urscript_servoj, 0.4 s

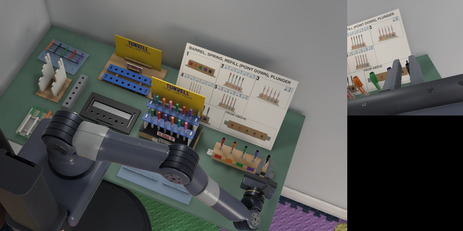R joints 85 87 43 92 87 50, 331 -596 156, 100 2 0, 2 -100 0, 16. Torso joints 572. Base. Camera -488 -543 1689, 48 17 -86, 41 -91 4
servoj([1.4912, 1.5204, 0.7426, 1.6058, 1.5235, 0.8775])
rq_move(217)
set_torso([0.572])
set_base([0.000, 0.000, 0.0000])

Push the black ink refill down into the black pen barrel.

servoj([1.4474, 1.5314, 0.7252, 1.6339, 1.4885, 0.8823])
